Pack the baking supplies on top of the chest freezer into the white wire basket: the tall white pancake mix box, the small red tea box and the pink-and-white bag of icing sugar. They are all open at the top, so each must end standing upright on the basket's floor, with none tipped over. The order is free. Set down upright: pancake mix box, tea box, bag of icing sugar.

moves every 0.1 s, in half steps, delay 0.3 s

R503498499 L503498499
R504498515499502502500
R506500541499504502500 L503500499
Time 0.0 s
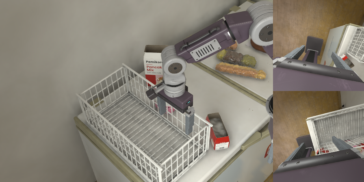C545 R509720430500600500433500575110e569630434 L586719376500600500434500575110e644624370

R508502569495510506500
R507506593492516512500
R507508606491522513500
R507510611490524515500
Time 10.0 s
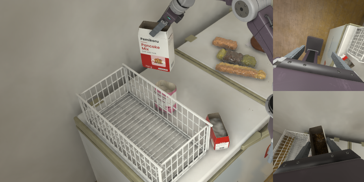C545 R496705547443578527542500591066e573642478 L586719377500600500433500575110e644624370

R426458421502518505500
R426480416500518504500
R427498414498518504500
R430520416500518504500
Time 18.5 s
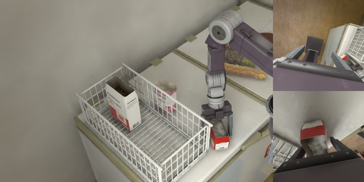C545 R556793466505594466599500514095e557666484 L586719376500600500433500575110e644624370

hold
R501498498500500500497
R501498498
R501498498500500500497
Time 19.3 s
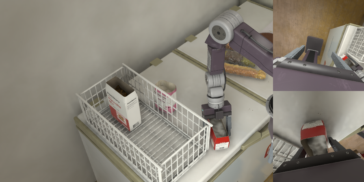C545 R556793466505594466599500514083e557666485 L586719376500600500433500575110e644624370

hold
R501498498500500500497
R501498498
R501498498500500500497
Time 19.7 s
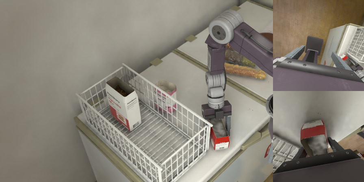C545 R556793466505594466599500514077e557666484 L586719376500600500433500575110e644624370

hold
R501500498500500500497
hold
R501498498500500500497
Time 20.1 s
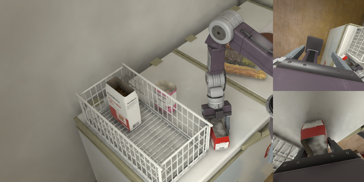C545 R556793466505594466599500514071e557666484 L586719376500600500433500575110e644624370

hold
R503498499500500500497
hold
R501496498
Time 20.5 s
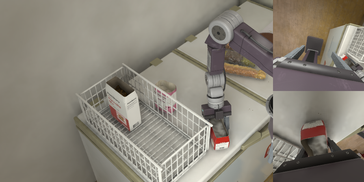C545 R556793466505594466599500514066e557666484 L586719376500600500433500575110e644624370

R501484498
R500468500
R499452502
R502440501
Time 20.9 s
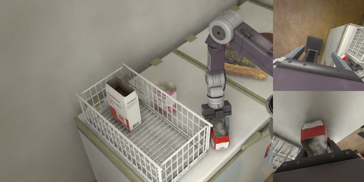C545 R556793466505594466599500514065e557666485 L586719376500600500433500575110e644624370

R502442501
R502452501
R500472500
hold
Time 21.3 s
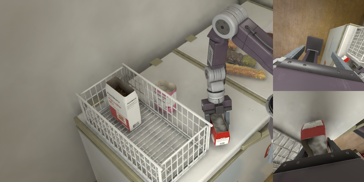C545 R555785467505594466599500514065e560658482 L586719376500600500433500575110e644624370

hold
hold
hold
hold
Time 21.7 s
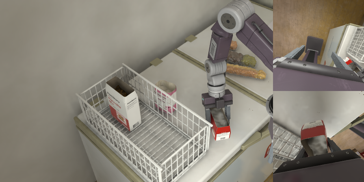C545 R555778467505594466599500514065e563652480 L586719376500600500433500575110e644624370

hold
R503498499
hold
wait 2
R503472504
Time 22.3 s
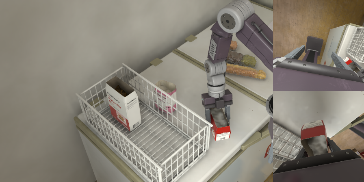C545 R555778467505594466599500514065e563652480 L586719376500600500433500575110e644624370

R502444510500504500500
R502416519502508501500
R502400528500512500500
R496390530500514500500
R486390529500518500500
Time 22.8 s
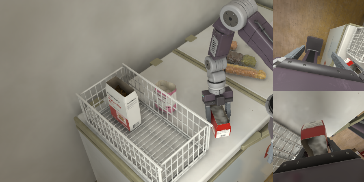C545 R556773469505594466599500513065e566648478 L586719377500600500433500575110e644624370

R468392520500522500500
R452398507498524499500
R432414488498524499500
R416432472500524500500
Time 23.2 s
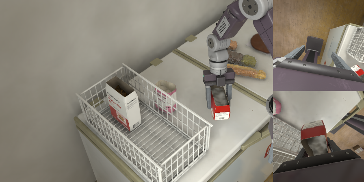C545 R555751475501594466600500503065e577634470 L587719376500600500433500575110e644624370

R404452455500522500500
R399470447499522502500
R396488444499522502500
R396500444499522502500
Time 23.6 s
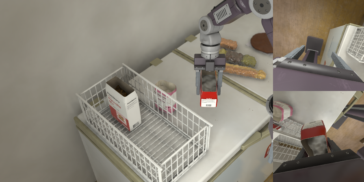C545 R542734474496594467599500486065e580629461 L586719377500600500433500575110e644624370

R396514444499522502500
R400528446498524504500
R403544452498526504500
R410558462499526502500
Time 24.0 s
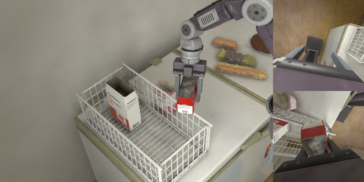C545 R521730463491594468596499471065e572631457 L586719376500600500434500575110e644624370

R420576476499528502500
R432590488501530503500
R447600503500528504500
R459602511500526504500
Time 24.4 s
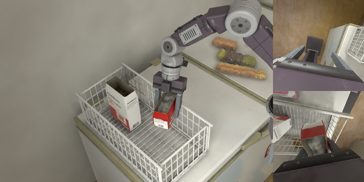C545 R501739454486594470589499454065e560639455 L586719376500600500433500575110e644624370

R471600517501524503500
R481596520502522501500
R489588521501518503500
R493578519501514503500
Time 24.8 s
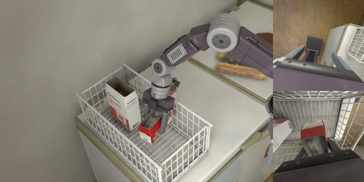C545 R489759453480594473578499438065e548652456 L586719376500600500434500575110e644624370

R497568514502512501500
R499558511502508501500
R500548509501506503500
R502538505
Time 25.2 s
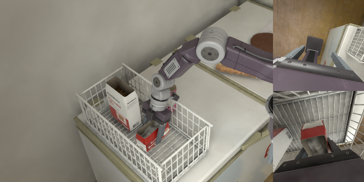C545 R485778457476594476570499429065e542666460 L586719376500600500433500575110e644624370

R503528504
R502518501
R503508499
hold
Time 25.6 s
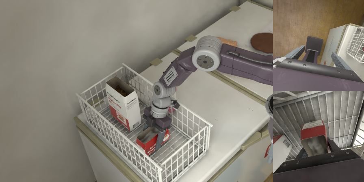C545 R485789459474594477567500425065e539674461 L586719376500600500433500575110e644624370

hold
hold
R503498499500500500540
R503498499500500500540
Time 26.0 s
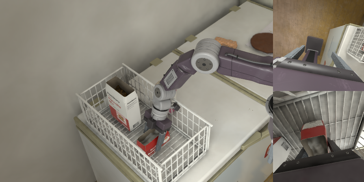C545 R485792459474594477566500425065e539676461 L586719376500600500433500575110e644624370

R503498499500500500540
R503498499500500500540
R500498500500500500515
hold
R503498499
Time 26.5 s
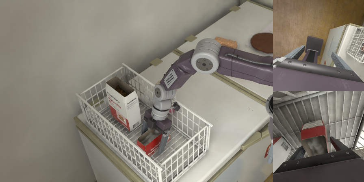C545 R485792459474594477566500425105e539676461 L586719376500600500433500575110e644624370

hold
R503494499
R505476503
R510452507
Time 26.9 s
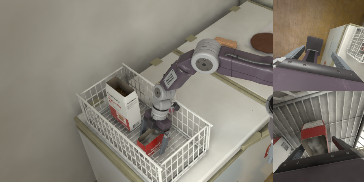C545 R485792459474594477566500425110e539677461 L586719376500600500433500575110e644624370

R516424517503500499500
R522406524
R525398530502500496500
R526400533503498495500
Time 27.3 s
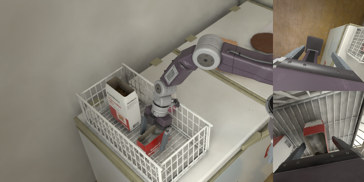C545 R486785460474594477566500425110e540672462 L586719376500600500433500575110e644624370

R527402540503498495500
R526406546503498495500
R526410555504498496500
R526416564505496494500
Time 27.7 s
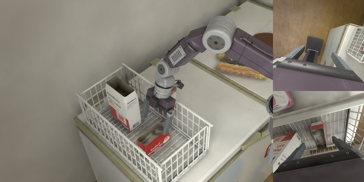C545 R491765467476595479567500426110e547657462 L586719376500600500433500575110e644624370

R525424575
R525438584503498495500
R526460596505498494500
R525482602505498494500
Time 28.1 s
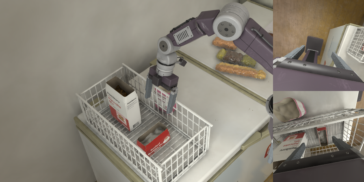C545 R496747479479596481568500427110e556647464 L586719376500600500433500575110e644624370

R523510601505498494500
R522532596507496495500
R521548584507496495500
R516554566507498495500
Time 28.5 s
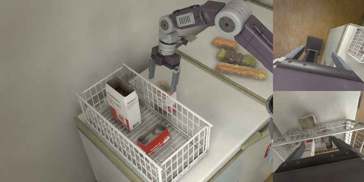C545 R501740499483597483569500428110e559649472 L586719376500600500433500575110e644624370

R510552543
R505540522
R501522507503500499500
hold
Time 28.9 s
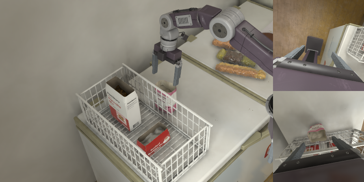C545 R504750515487598486571499429110e557662482 L586719377500600500433500575110e644624370

R502500496
hold
hold
R500524496
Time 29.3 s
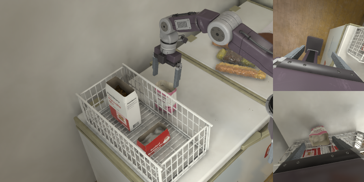C545 R504754517488598487571499429110e556667484 L586719376500600500433500575110e644624370

R497554492
R494582490
R495594488
R495588488
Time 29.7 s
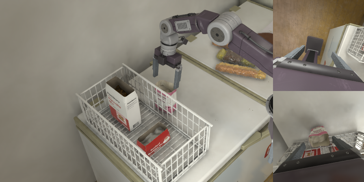C545 R504758517488598487571500429110e556667484 L587719376500600500433500575110e644624370

R496572491
R497552492
R500536496
R501518498
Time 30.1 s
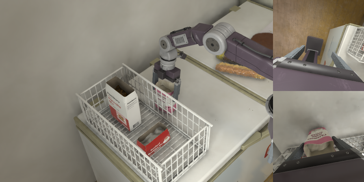C545 R503776515488598487571499429110e553678485 L586719377500600500433500575110e644624370

R501506498
hold
R502496496502500501496
hold
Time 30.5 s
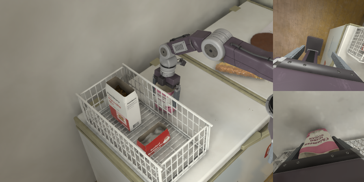C545 R502783515488599487571499429110e552685485 L586719376500600500433500575110e644624370

hold
hold
R501500498500500500496
hold
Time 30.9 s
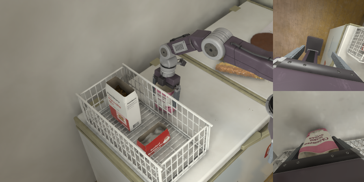C545 R502783514488599488571500429106e552684485 L586719376500600500433500575110e644624370

R503498499500500500496
hold
R503498499500500500496
R501498498
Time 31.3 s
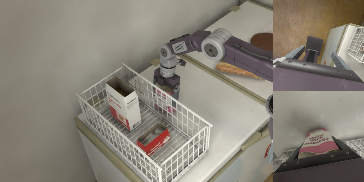C545 R502783514488599488571500429098e552684485 L586719376500600500433500575110e644624370

R501498498499500502496
hold
R500498500502500501496
hold
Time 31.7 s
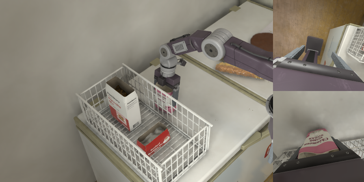C545 R503783514488599488571500429092e552684485 L586719376500600500433500575110e644624370

R501498498502500501496
hold
R501496498502502501496
R500484500
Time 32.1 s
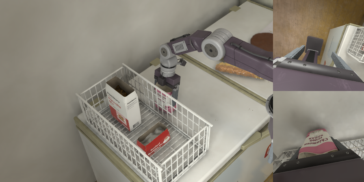C545 R503783514488598487571500430089e552684485 L586719376500600500433500575110e644624370

R500466500502500501496
R502444501
R505430498
R507426499
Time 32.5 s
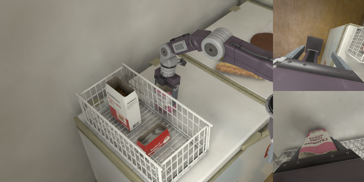C545 R502783515488598487570500429087e552684485 L586719377500600500433500575110e644624370

R505438498
R503464499
hold
R503492499
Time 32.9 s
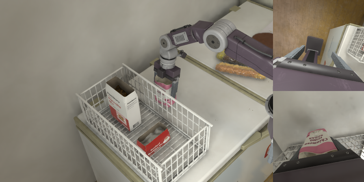C545 R503770515487598488571500429087e553674484 L586719376500600500433500575110e644624370

hold
R504490497
hold
R504486497500498500500
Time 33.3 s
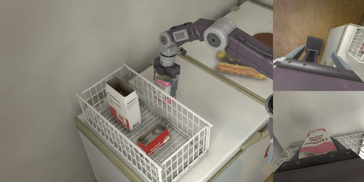C545 R503768515488598488571500429087e554672484 L586719377500600500433500575110e644624370

R508466497500492500500
R513442497500484500500
R527414491500476500500
R539396484500470500500
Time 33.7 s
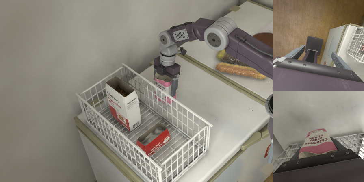C545 R503767515488598488571500430087e554672484 L586719376500600500433500575110e644624370

R549392473500468500500
R554396462500468500500
R555402452500468500500
R552408441500466500500
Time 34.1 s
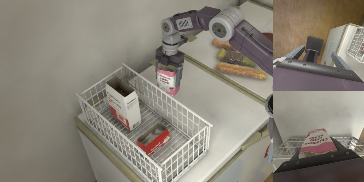C545 R508751513490598486583500444087e558661482 L586719377500600500433500575110e644624370

R542418425498466499500
R530428412499466497500
R514442400499466497500
R501456391498464499500
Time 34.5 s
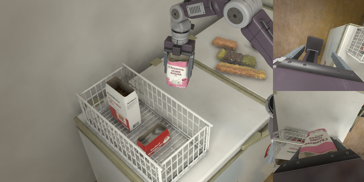C545 R519732503493599485594501465087e566644474 L586719377500600500433500575110e644624370

R487474386498466499500
R480488387498466499500
R472504390498466499500
R468518395497464501500
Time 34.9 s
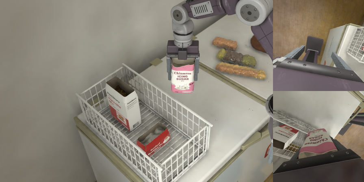C545 R520723483498599483599500490087e571633461 L586719376500600500433500575110e644624370

R464536402497464501506
R465552413499464502500
R465570427500464500500
R468580439500464500500
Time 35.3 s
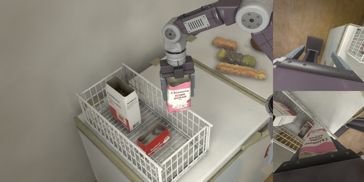C545 R514726461503599483599500515087e568632452 L586719376500600500434500575110e644624370

R471590454497464501500
R475594465499466502500
R478590476499470502500
R484584483499474502500
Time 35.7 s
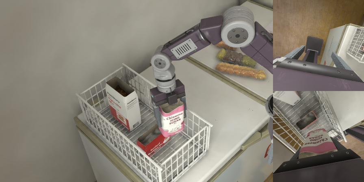C545 R506742447507599485592499540087e557640447 L586719376500600500433500575110e644624370

R488578487500480500500
R493570492502484501500
R494558495499486502500
R497550496499490502500
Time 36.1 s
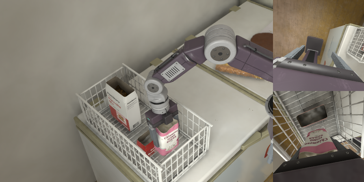C545 R501762442510598486581500558087e545653445 L586719376500600500433500575110e644624370

R498540499500494500500
R500530500
R503518499500498500500
R503510499
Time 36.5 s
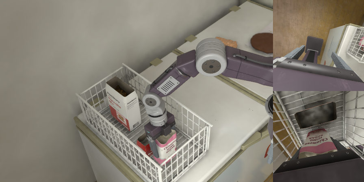C545 R500776441512598487576500565087e539664445 L586719376500600500433500575110e644624370

R504502500
hold
hold
hold
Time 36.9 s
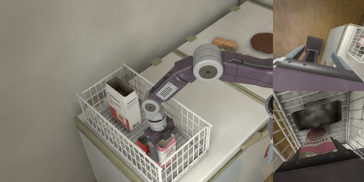C545 R499781441512598487575500566086e537669445 L586719376500600500433500575110e644624370

R503498499501500503523
hold
hold
R502500501500500500500
R502496501
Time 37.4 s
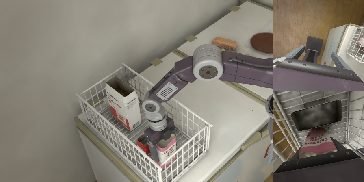C545 R499781441512598487575500566086e537669445 L586719376500600500433500575110e644624370

R501472503
R498444504
R497414505
R496394507
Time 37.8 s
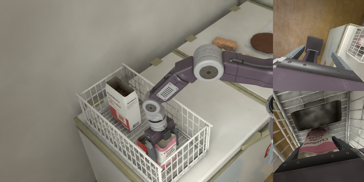C545 R499781441512598487575500566109e537669445 L586719376500600500433500575110e644624370

R496384509
R496384509
R496390507
R496400507
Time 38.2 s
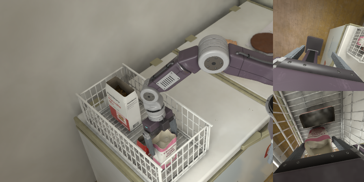C545 R498765443511599487575500566109e541659445 L586719376500600500433500575110e644624370

R497420505
R498442504
R502470501
R502488501
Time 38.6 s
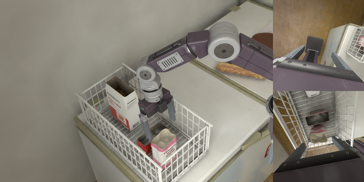C545 R497743444511599487575500566109e547650445 L586719376500600500433500575110e644624370

hold
hold
hold
hold
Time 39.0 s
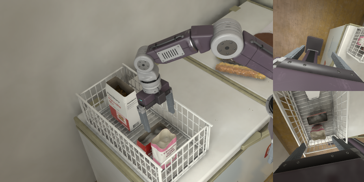C545 R496735445511599487575500566109e549648445 L586719376500600500433500575110e644624370

hold
hold
hold
hold
R504498500
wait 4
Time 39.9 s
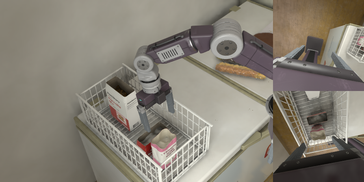C545 R496735445512599487575500566109e549648445 L586719376500600500433500575110e644624370

hold
hold
hold
hold
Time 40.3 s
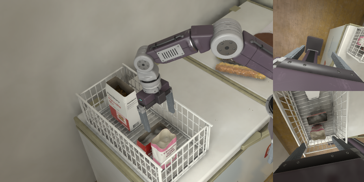C545 R496735445512599487575500566109e549648445 L586719376500600500433500575110e644624370

hold
hold
hold
hold
